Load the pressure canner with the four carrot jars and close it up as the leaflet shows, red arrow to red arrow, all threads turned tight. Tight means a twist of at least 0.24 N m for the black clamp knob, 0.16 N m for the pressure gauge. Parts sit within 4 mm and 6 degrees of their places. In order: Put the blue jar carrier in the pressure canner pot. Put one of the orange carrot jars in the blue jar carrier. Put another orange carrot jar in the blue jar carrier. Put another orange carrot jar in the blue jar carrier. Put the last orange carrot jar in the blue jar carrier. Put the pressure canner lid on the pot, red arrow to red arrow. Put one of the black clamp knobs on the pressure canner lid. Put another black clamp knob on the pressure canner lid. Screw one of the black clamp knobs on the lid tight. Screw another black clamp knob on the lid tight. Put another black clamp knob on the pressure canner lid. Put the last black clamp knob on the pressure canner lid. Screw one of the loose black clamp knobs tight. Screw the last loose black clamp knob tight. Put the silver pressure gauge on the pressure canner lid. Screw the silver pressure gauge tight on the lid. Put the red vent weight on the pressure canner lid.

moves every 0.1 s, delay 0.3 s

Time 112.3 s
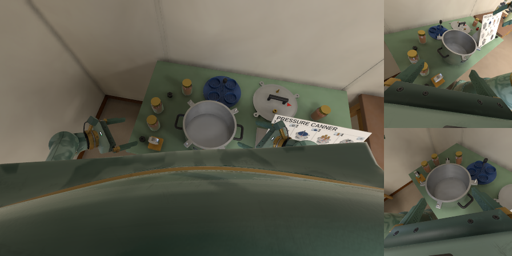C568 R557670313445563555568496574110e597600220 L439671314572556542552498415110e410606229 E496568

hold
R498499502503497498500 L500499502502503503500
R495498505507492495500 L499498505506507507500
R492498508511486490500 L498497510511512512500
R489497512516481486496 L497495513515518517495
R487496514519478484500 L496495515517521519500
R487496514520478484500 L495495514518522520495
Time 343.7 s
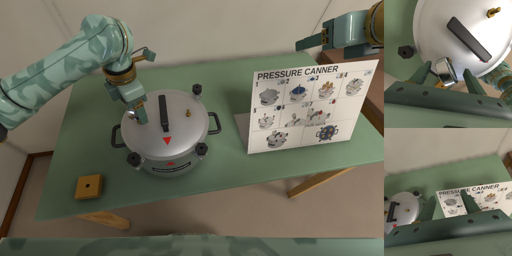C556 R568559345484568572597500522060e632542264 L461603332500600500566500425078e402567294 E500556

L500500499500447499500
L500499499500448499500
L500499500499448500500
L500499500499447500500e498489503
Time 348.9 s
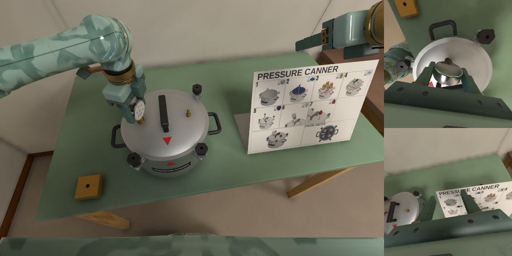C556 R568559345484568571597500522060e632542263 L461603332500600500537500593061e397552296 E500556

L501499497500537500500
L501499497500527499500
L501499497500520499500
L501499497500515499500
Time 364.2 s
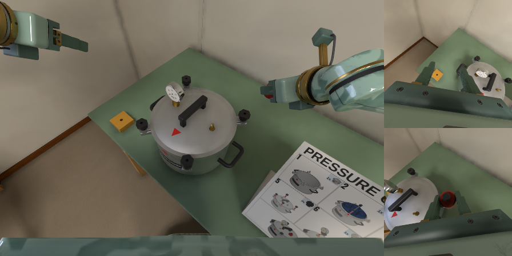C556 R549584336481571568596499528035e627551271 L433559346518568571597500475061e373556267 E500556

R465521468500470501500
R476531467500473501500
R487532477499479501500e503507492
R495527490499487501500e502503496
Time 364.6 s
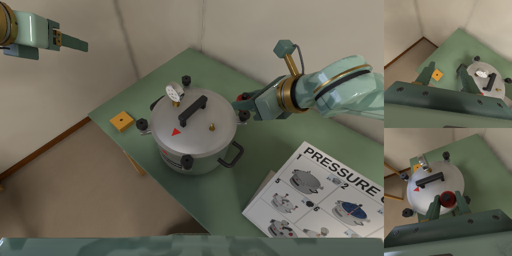C556 R529588326453571552573499568035e624554275 L433559346518568571597500475061e373556267 E500556

R498517497499493500500
hold
hold
hold
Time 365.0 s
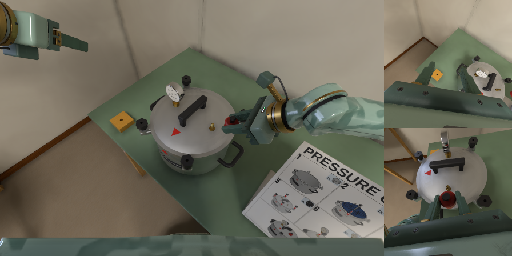C556 R524600319440571537552499585035e624557272 L433559346518568571597500475061e372556267 E500556

hold
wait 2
R493500504
R485501509
R480502512
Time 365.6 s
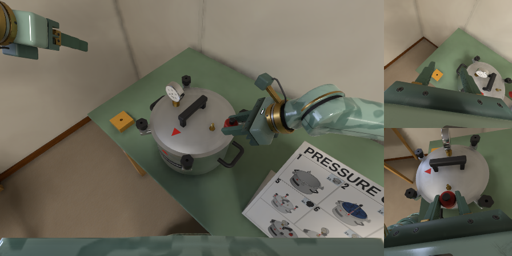C556 R524601319440571536551500586035e624557272 L433559346518568571597500475061e372556267 E500556

R480502512
R484502510
R488503508
R494502504
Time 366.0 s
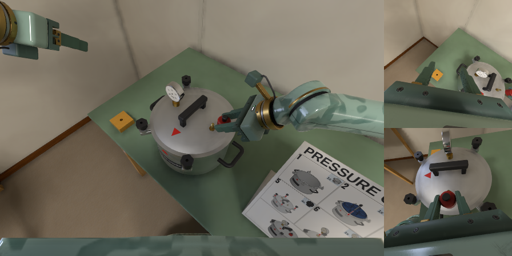C556 R519601322440572536551500586035e620560278 L433559346518568571597500475061e373556267 E500556

hold
R500499499
hold
hold
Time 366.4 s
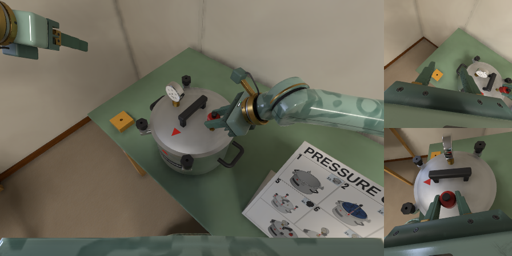C556 R513603326440572536551500586035e615562282 L433559346518568571597500475061e373556267 E500556

R500501500
R500502500
R500504499
R500505499
R500505499
R501505499
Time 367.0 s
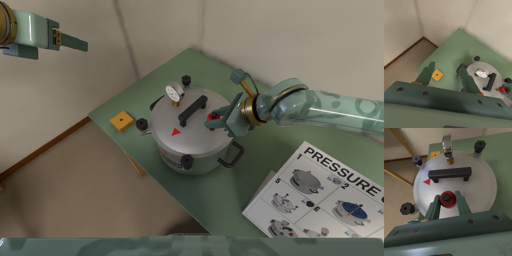C556 R513603326440571536552500586035e614562282 L433559346518568571597500475061e373556267 E500556

R500505499
R500505500
R500505500
R500505500
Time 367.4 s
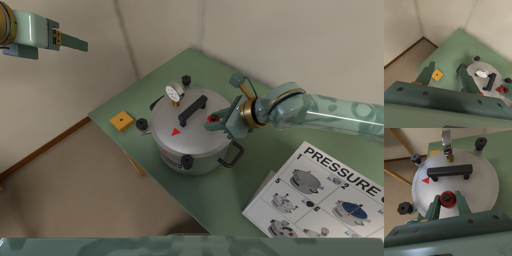C556 R513606326440571536551500586035e614563282 L433559346518568571597500475061e372556267 E500556

R500505499
R500504499
hold
hold
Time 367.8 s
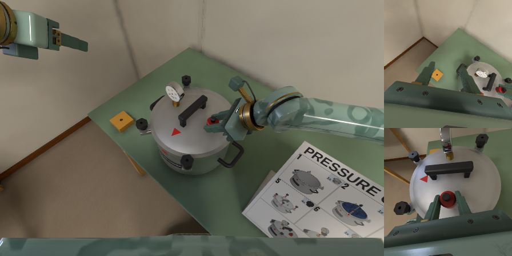C556 R513609326440571536551500586035e614565281 L433559346518568571597500475061e372556267 E500556

R500501500500500500515
hold
hold
hold
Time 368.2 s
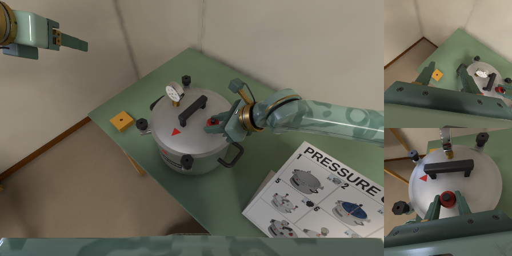C556 R513609326440571537552499586035e614565281 L433559346518568571597500475061e373556267 E500556

R502496498
R507487495
R513477495500501500500
R522469498500505500500
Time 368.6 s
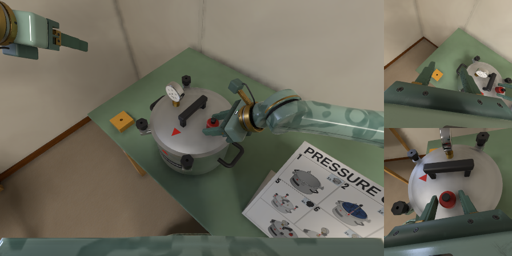C556 R513610326440571536552500586050e614566281 L433559346518568571597500475061e373556267 E500556

R530464504500509500503
R535465511500513501500
R537467516501516501500
R538468518501518501500
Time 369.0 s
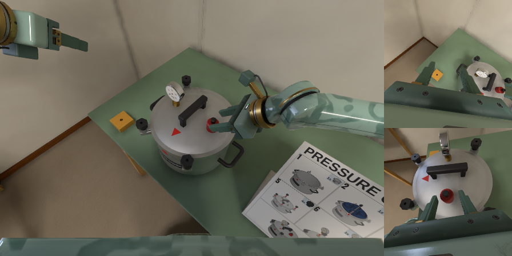C556 R519601324441571539554499584050e619560278 L433559346518568571597500475061e373556267 E500556

R538468519501518501503
R538469519501518500500
R538469518500518500500
R539468518501518501500
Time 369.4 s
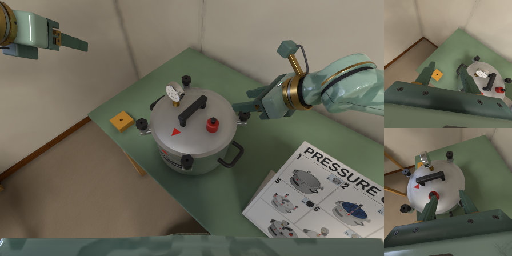C556 R535586330450570551572500570053e627550271 L433559346518568571597500475061e372556267 E500556

R540468518501518500503
R539468517501517500500
R535471516501516500500
R527478512501513500500
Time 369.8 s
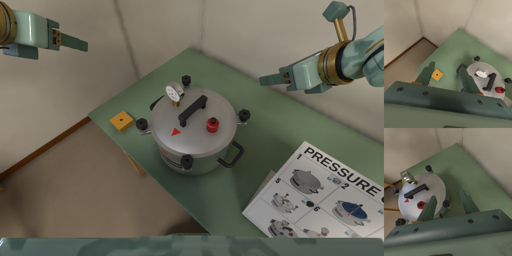C556 R551573338465569563588500548056e631543265 L433559346518568571597500475061e373556267 E500556

R518486508500508500500
R509493504500504500500
hold
hold
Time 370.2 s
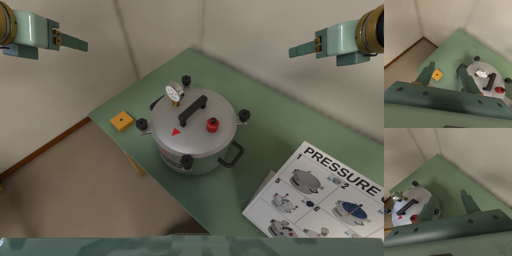C556 R566561345480568570596500527059e632539262 L433559346518568571597500475061e372556267 E500556

hold
hold
hold
hold
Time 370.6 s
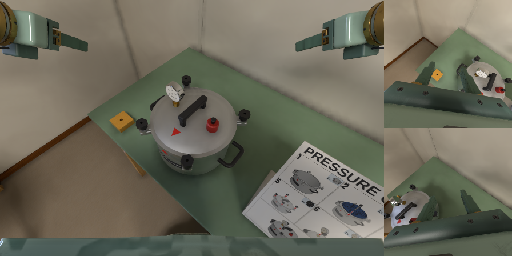C556 R568559346483568571597500523059e632538262 L433559346518568571597500475061e372556267 E500556

hold
hold
hold
hold
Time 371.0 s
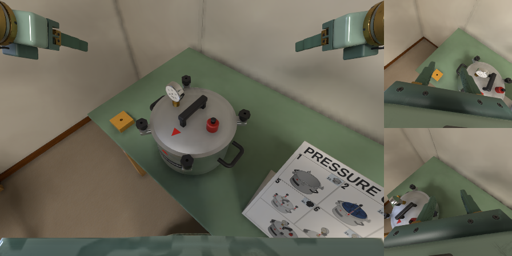C556 R568559346483568571597500523059e632538262 L433559346518568571597500475061e372556267 E500556

hold
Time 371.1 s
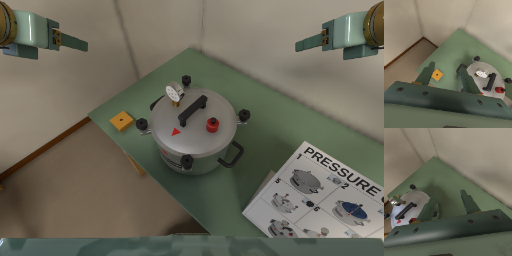C556 R568559346483568571597500523059e632538262 L433559346518568571597500475061e372556267 E500556

hold
hold
hold
hold
hold
R500499499
done
